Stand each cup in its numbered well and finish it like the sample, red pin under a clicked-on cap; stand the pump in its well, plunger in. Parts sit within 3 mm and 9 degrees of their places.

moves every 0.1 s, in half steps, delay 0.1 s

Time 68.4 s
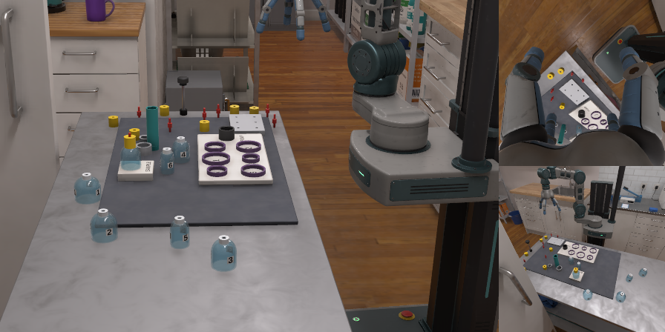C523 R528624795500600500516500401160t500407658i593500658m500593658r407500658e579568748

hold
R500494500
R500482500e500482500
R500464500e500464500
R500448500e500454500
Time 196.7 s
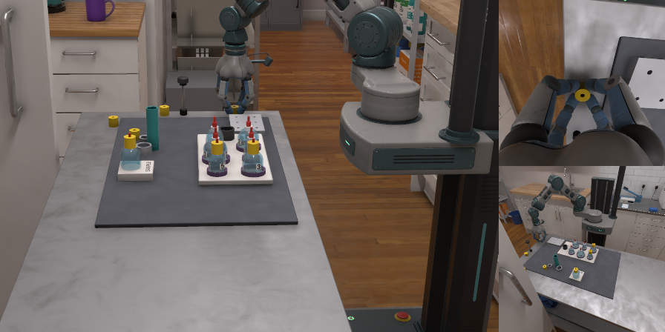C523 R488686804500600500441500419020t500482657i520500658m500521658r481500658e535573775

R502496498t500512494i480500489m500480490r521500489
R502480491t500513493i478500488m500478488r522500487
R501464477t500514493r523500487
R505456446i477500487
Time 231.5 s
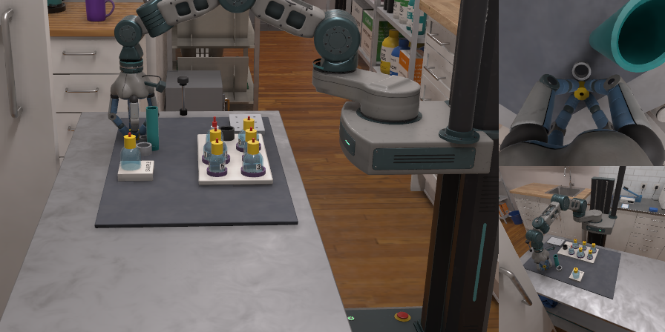C523 R424682742500600500402500479019t500480656i519500657m500519657r481500657e491590738

Rt500519490i470500481m500470481r529500482
Rt500519489m500470480r529500481
R500488500
R500468500e509492502
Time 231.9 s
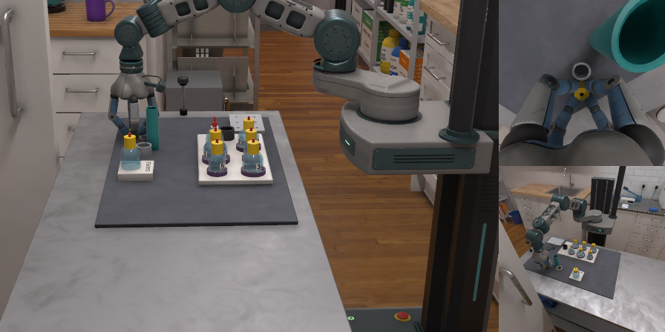C523 R424682742500600500402500480019t500481656i519500657m500519657r481500657e491590739

R502440498500496500500
R507414496500488500500
R517400492500478500500
R533398483500472500500
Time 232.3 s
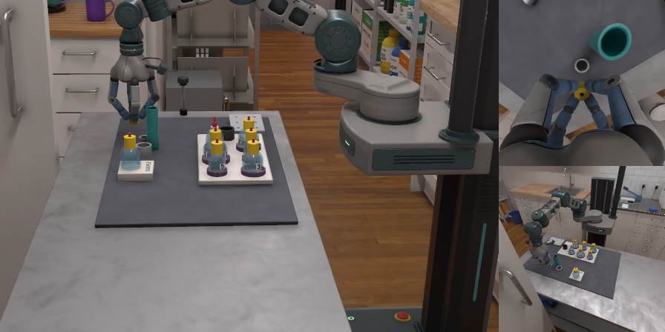C523 R425665741499600500404499471019t500481656i519500657m500519657r481500656e496582738

R553410472500468500500
R574428462500464498500
R588454455502462498500
R596478451500460498500
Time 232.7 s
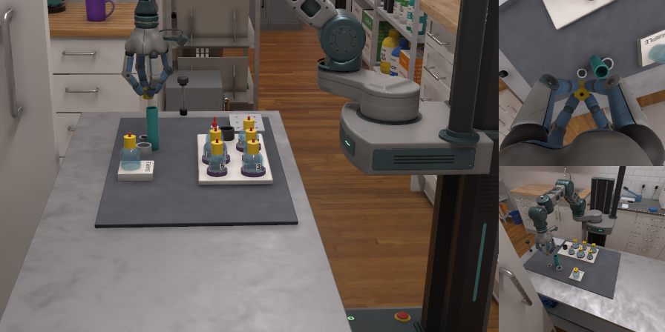C523 R439650734499600500414499449019t500481656i519500657m500519657r481500656e510569737

R601496448500460498500e584460501
R604506449500462498500
R604510449500466498500
R599512448500468498500
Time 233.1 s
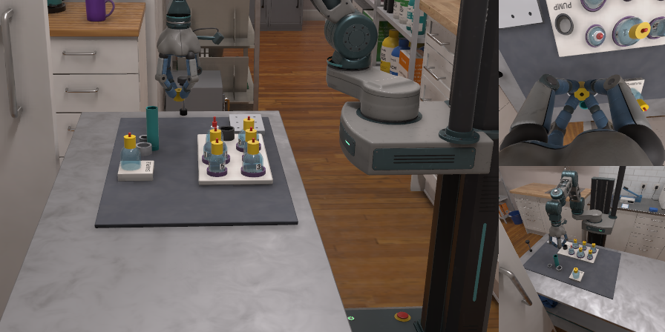C523 R460650723499600500431499427019t500481656i519500657m500519657r481500656e527560737

R585514455500476498500
R563518468500484498500
R537518480500492498500
R516510490
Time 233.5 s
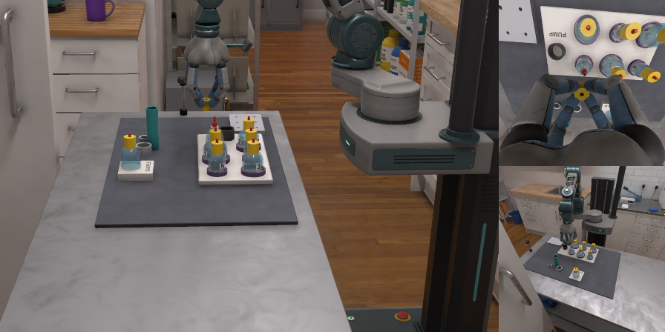C523 R474654716499600500441499419019t500481656i519500657m500519657r481500656e536557736

hold
hold
Rt500518490i470500480
R500502500
R511514502498500500500
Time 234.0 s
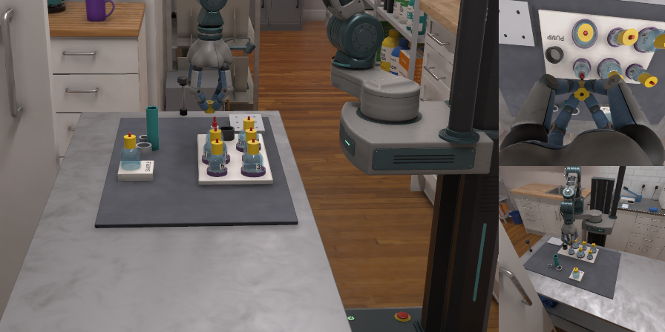C523 R475654716499600500441500419019t500481656i519500657m500518657r481500656e536557736

R521526504
R519536504498500502500
R509540502
R502536500
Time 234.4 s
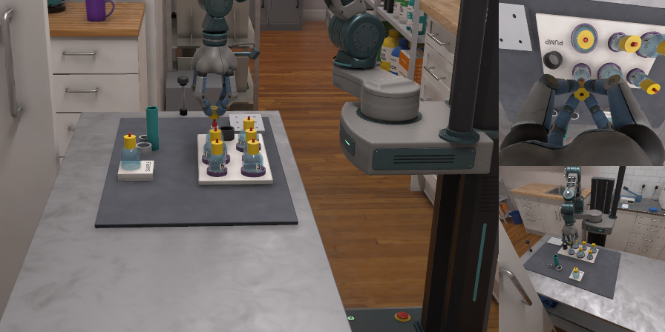C523 R478660716498600499441498419019t500481656i519500657m500518657r481500656e537557736

R500528500
R500522500
R500520500
R500514500
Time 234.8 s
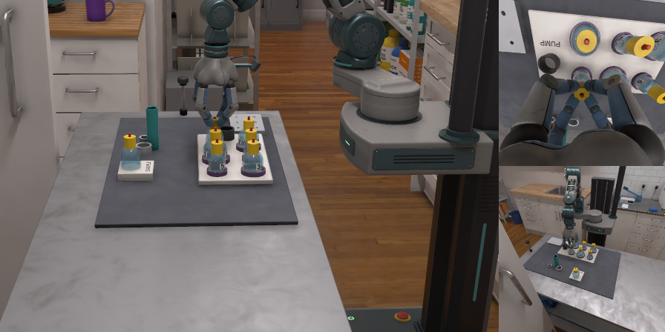C523 R478666716498600499441498419019t500481656i519500657m500518657r481500656e534559735

R500508500
R500504500
R500498500
R500494500
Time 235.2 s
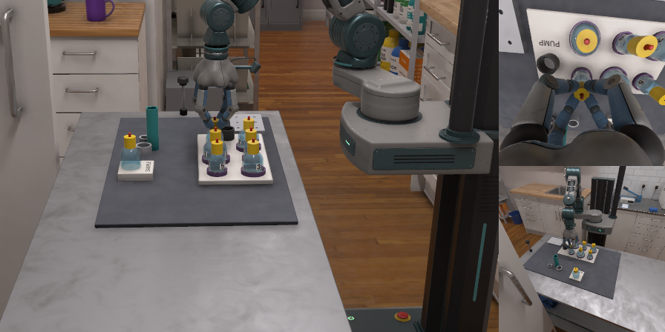C523 R478666716498600499441498419019t500481656i519500657m500518657r481500656e534558736

R500490500
hold
R500496500
hold
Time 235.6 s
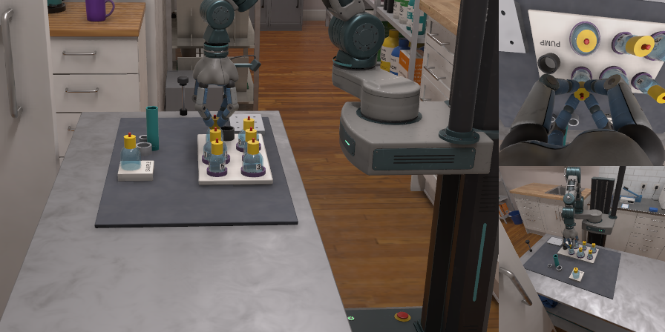C523 R478665716498600499441498419019t500481656i519500657m500518657r481500656e535558736

hold
R500504500t500509496i484500492m500484492r515500492
R500508500t500499500i501500500m500499500r500500501
Rt500498500i502500500m500502500r498500500
R500502500t500496500i504500500m500504500r496500500
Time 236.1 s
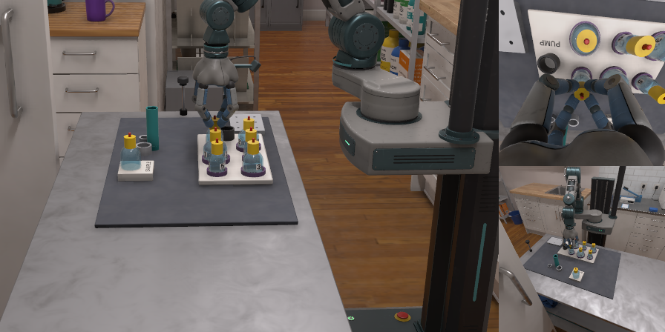C523 R478666716498600499441498419022t500479656i521500657m500520658r480500657e534558735

Rt500492500i509500500m500510499r491500499
Rt500491501i509500500m500511500r490500500
Rt500494501m500507500r493500500
Ri503500500
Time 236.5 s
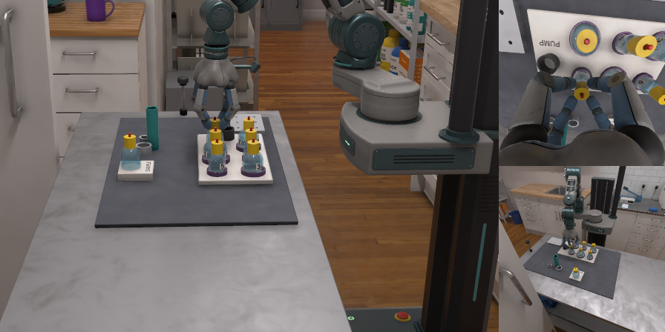C523 R478666716498600499441498419040t500471657i529500657m500529657r471500657e534558735

R500490500
R500472500
R492460502
R478460505
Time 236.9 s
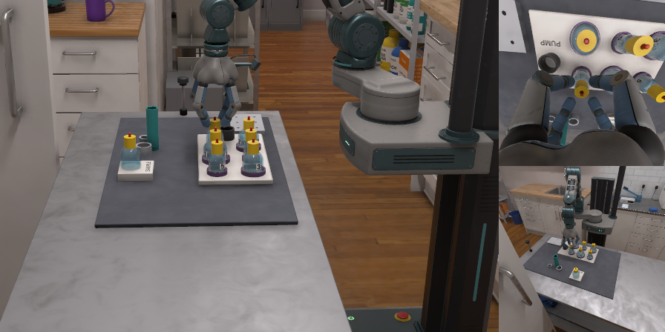C523 R478662716498600499441498419042t500470657i530500657m500530657r470500657e536557736

R453468510
R426478516502500498500
R404486518t500494500i506500500m500506500r494500500
R394490521e421540492
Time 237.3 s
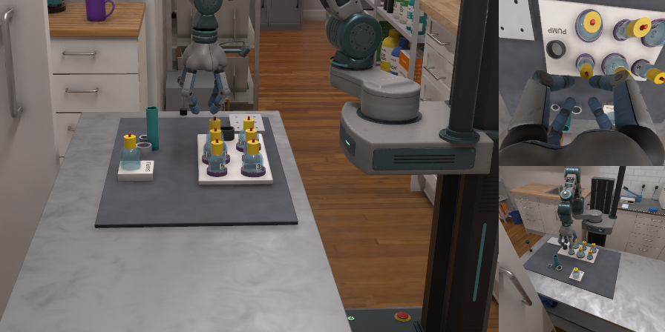C523 R469656718499600499441498419042t500470657i530500657m500530657r470500657e531558736

R396490520e421544494
R400490521502500500500
R414498518
R437508511
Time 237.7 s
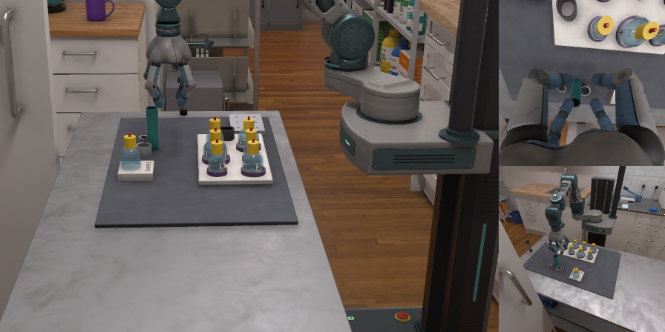C523 R445654723501600500441500419053t500464657i536500657m500536657r464500657e511569734

R465510508
hold
hold
hold
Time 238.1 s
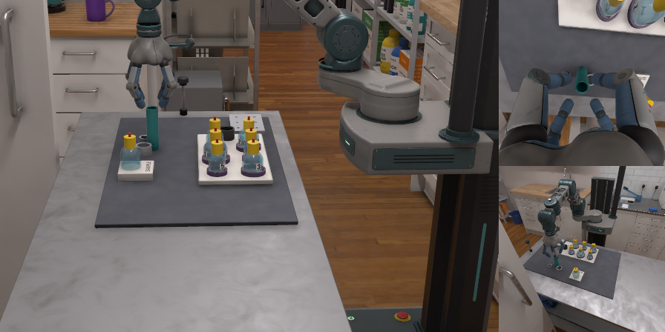C523 R438655724500600500442500419053t500464657i536500657m500536657r464500657e507571733

R500500500
R500504500t500506500i495500500m500494500r505500500
R500520500t500512500i489500500m500488500r511500500
R500536500t500512500i489500500
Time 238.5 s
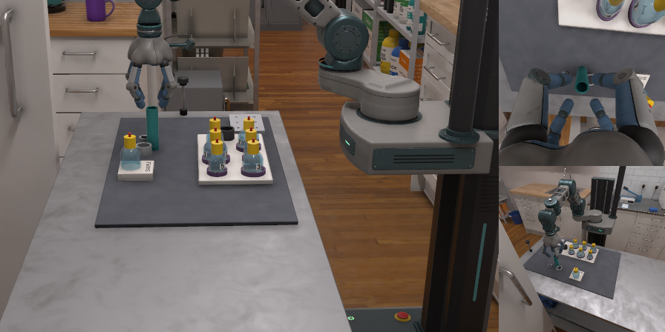C523 R438656724500600500441500419048t500467657i534500657m500534657r466500657e507572733

R498542500t500512500i488500500m500488500r511500500
R500536500t500505500i489500500m500493500r511500500
R502520500t500505500i495500500m500495500r504500500
Rt500502499i499500499m500498499r500500499
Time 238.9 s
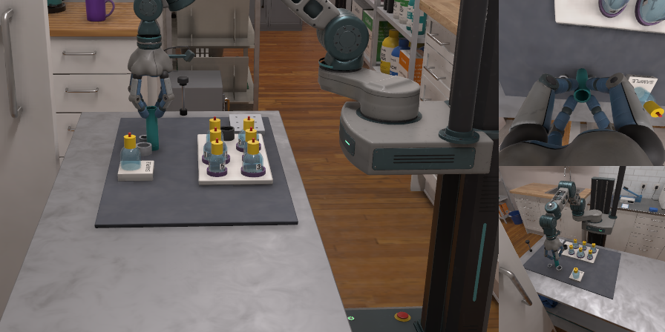C523 R438663724500600500441500419026t500478658i523500658m500523658r477500657e505574733

Rt500506497i492500496m500491496r507500496
Rt500510495i485500492m500484492r514500493
R500504500t500513494i482500491m500481490r518500491
Rr517500492
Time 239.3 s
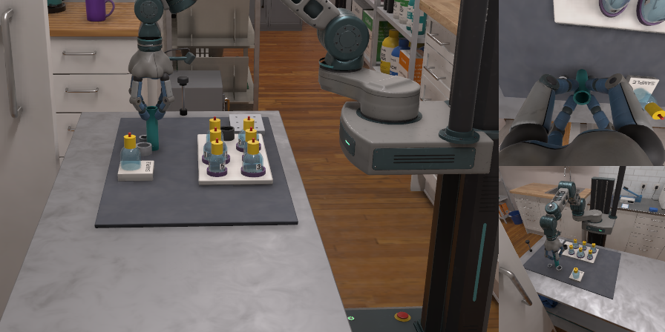C523 R438664724500600500441500419023t500480657i521500657m500522657r478500656e505574733

hold
R502494500m500482491
R509478502
R530464508
R563462515
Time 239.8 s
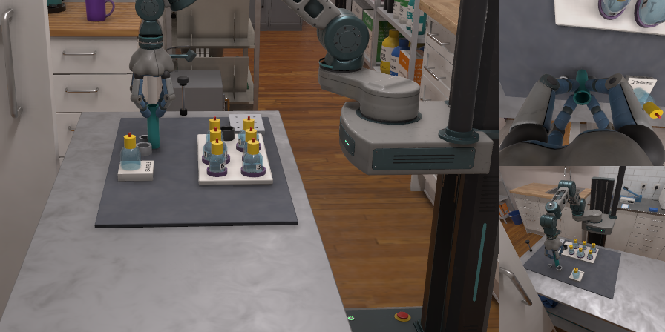C523 R441660725500600500441500419023t500480657i521500657m500522657r478500656e509571734

R586466520
R599470524
R603472523
R605474525498500498500e596464531
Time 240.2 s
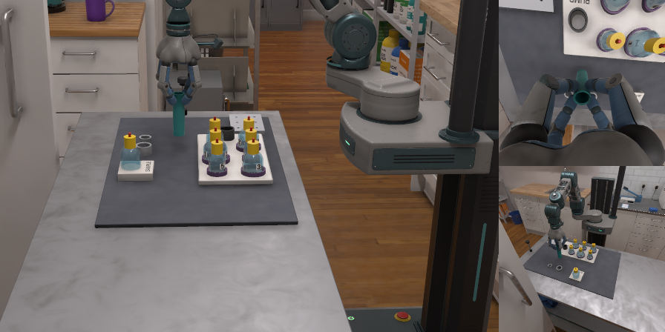C523 R460654730499600500441500419023t500480657i521500657m500522657r478500656e527560739

R603476523e596470529
R599476524
R582484519
R558496514
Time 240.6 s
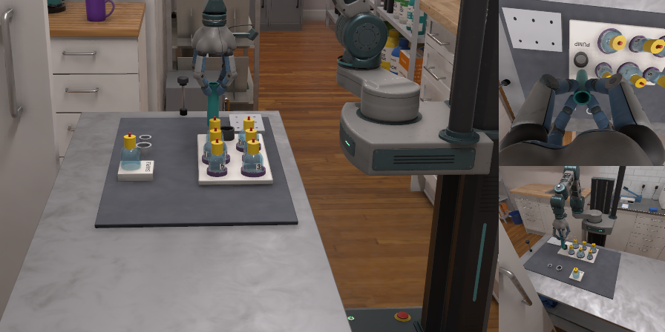C523 R480649734499600499441499419023t500480657i521500657m500522657r478500656e546554744

R534504507
R515504503
hold
hold
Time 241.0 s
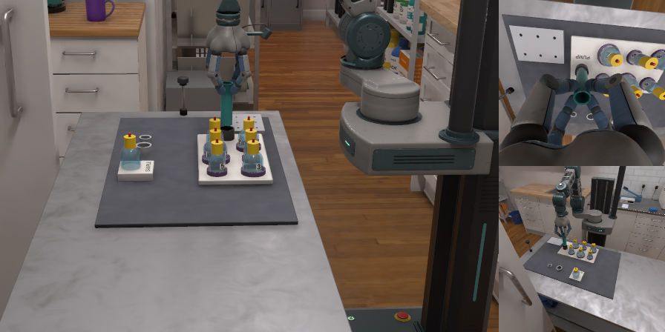C523 R485650736499600499441499419023t500480657i521500657m500522657r478500656e550554745

hold
R500510500
R500520500
R500526500
R500528500
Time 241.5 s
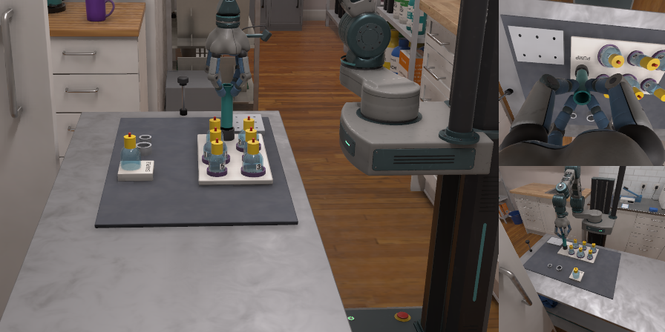C523 R485653736500600499441499419023t500480657i521500657m500522657r478500656e548554745

R500532500
R500532500t500509496i487500494m500486494r512500495
R500522500t500503499i495500498m500495498r504500498
Rt500499500i501500500m500501500r499500500
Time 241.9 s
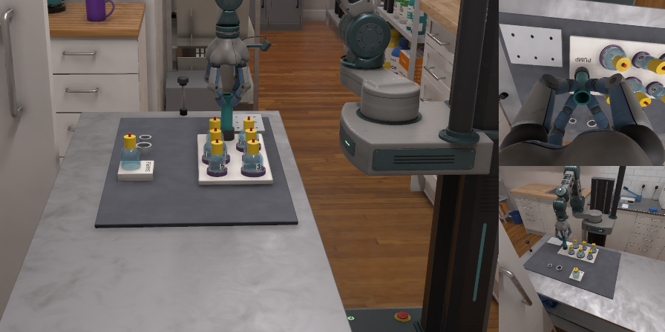C523 R485659736500600499441499419023t500480657i522500657m500522657r478500657e545555744

R500502500t500497500i503500500m500503500r497500500
Rt500495500i505500500m500505500r495500500
Rt500489500i510500500m500509500r490500500
Rt500491500r493500500
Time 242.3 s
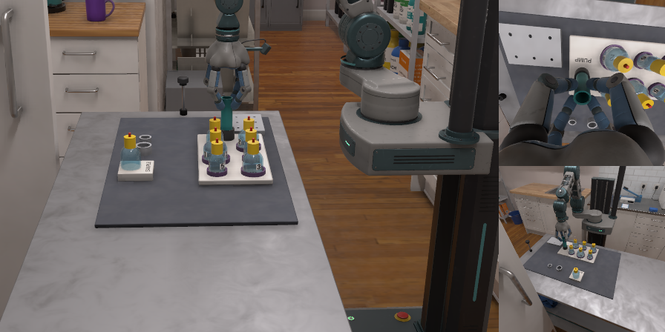C523 R485660736500600499441499419032t500475657i526500657m500526658r474500657e545555744

Ri505500500m500505500
Rt500499500
R500488500r500500501
R500470500
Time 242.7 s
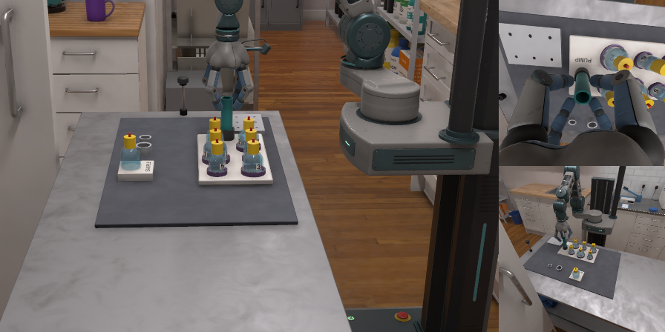C523 R485660736500600499441499419045t500468657i532500657m500532658r468500657e545555744

R498454502
R494448509
R484458530
R470476560
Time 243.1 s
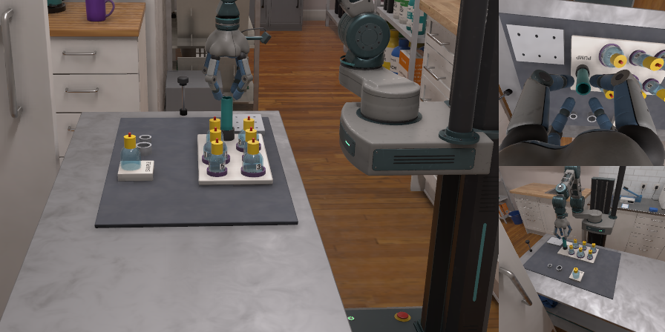C523 R484650737499600499441499419045t500468657i532500657m500532658r468500658e549554745

R458492583t500495500i504500500m500504500r495500500
R453504594502500500500
R449510597
R449514599t500499500e451532537
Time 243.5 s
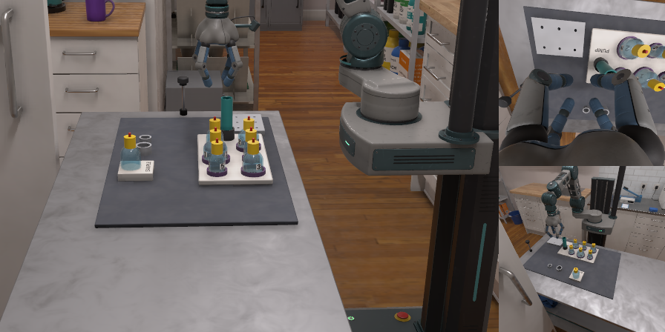C523 R476648752500600499441499419051t500465657i535500657m500535658r465500658e543556749

R449514599
R452514600
R449514597
R447516597
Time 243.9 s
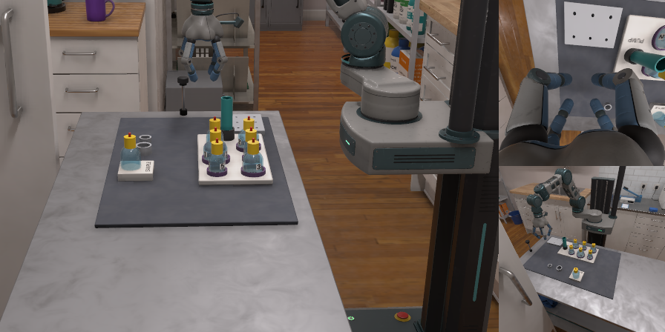C523 R464651775500600499441500419054t500464657i536500657m500536658r463500658e529565759

R449514597
R451514594
R458516581
R468520560
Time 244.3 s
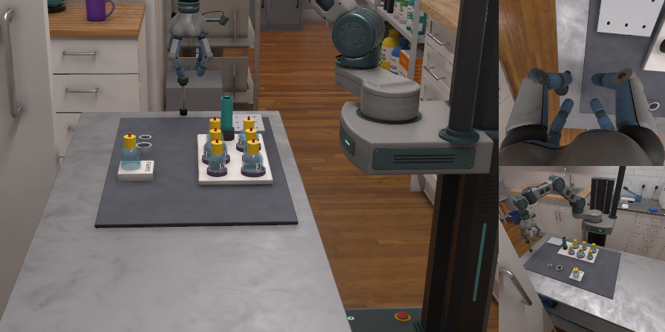C523 R455654793500600499442500419054t500464657i536500657m500536658r463500658e520573766

R481518535
R491510514
hold
hold
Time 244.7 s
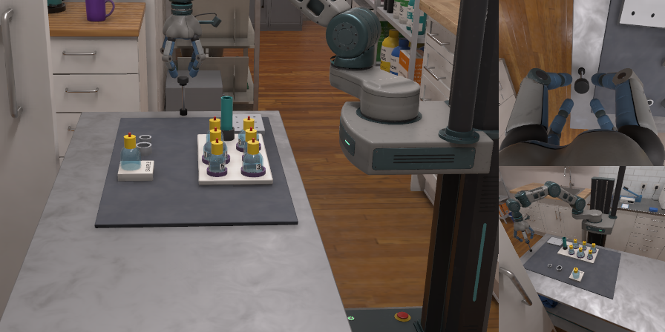C523 R451657802500600500441500419054t500464657i536500657m500536658r463500658e514579770

hold
R500512498t500506500i494500500m500493500r507500500
R500526498t500512500i488500500m500487500r513500500
R502530500t500512500i488500500m500487500r513500500
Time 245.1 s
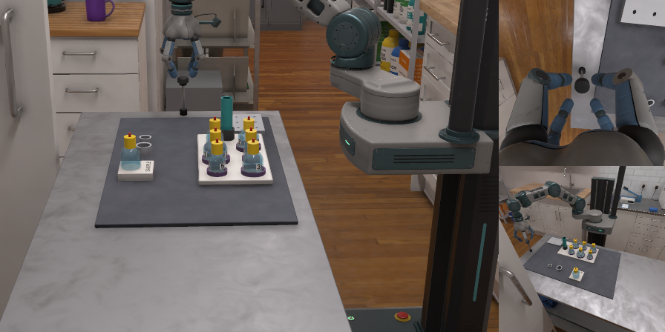C523 R451659801500600500441500419048t500467657i534500657m500533658r466500658e514580770

R500526500t500512500i488500500m500487500r513500500
R500514500t500502499i496500499m500496498r505500498
Rt500505497i491500496m500490495r510500495
R500504500t500509495i485500493m500484492r516500492
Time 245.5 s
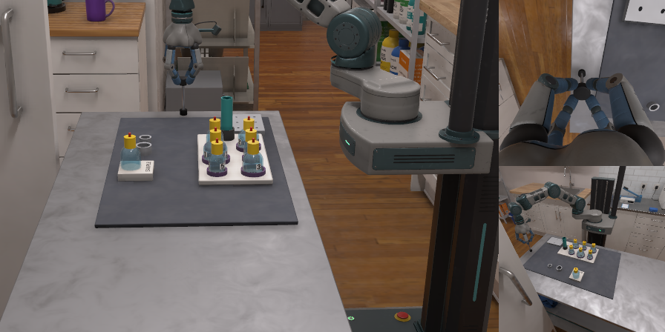C523 R451663801500600500441500419028t500476657i524500658m500523658r477500658e514581770

Rt500512495i483500491m500482491r518500491
Rr517500492
Rt500510496
hold
R501492496
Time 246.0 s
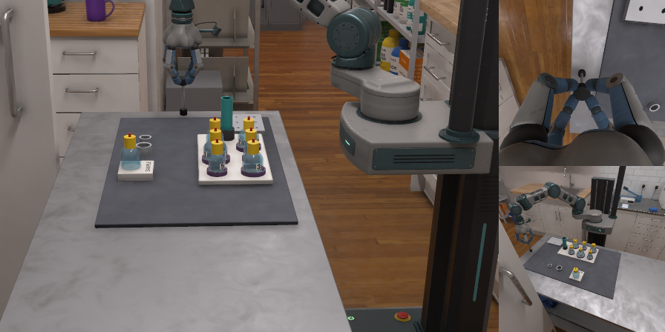C523 R451663801500600500441500419025t500478656i522500656m500522657r478500657e514581770

R504474491e510494498
R513458473
R524450450
R532450428
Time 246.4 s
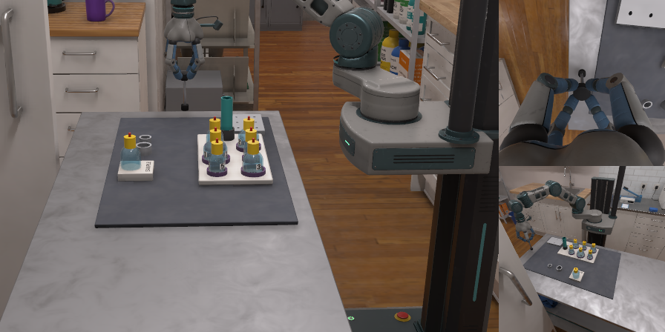C523 R453656796499600500441500419025t500478656i522500656m500522657r478500657e518576767

R537452416
R540454412
R542454411
R542454411
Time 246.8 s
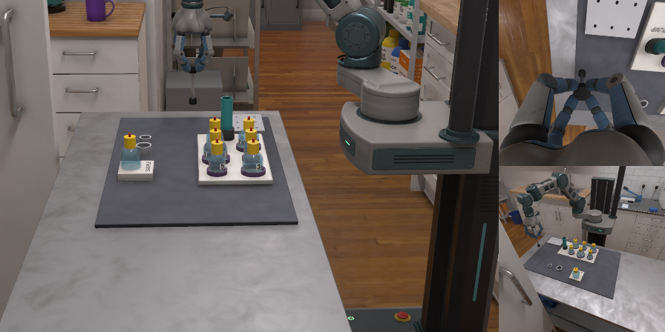C523 R461646778499600501441500419025t500478656i522500656m500522657r478500657e530564758

R540454412
R540454412
R540454410
R540454410
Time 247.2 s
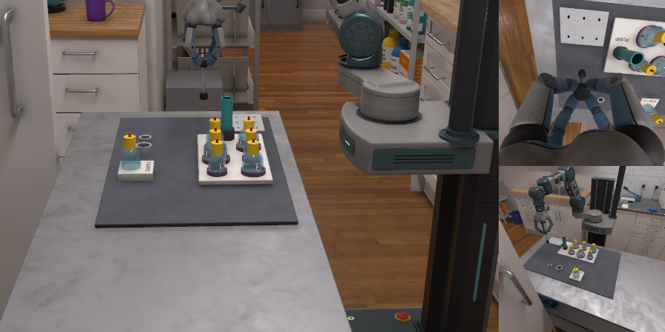C523 R470637760499600501441500419025t500478656i522500656m500522657r478500657e541556750

R540454410
R537456414498500498500
R536460419
R531470432
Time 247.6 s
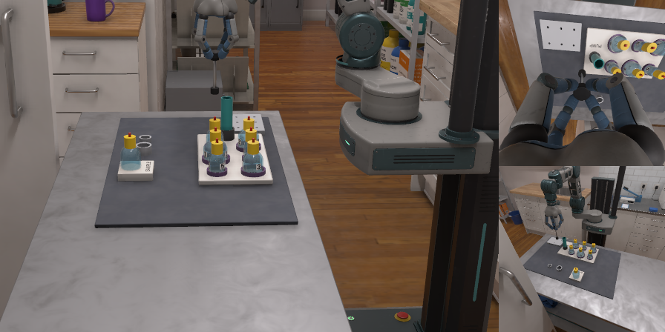C523 R478628742499600500441499419025t500478656i522500656m500522657r478500657e550552745

R522486450
R510498471
R504502489
hold
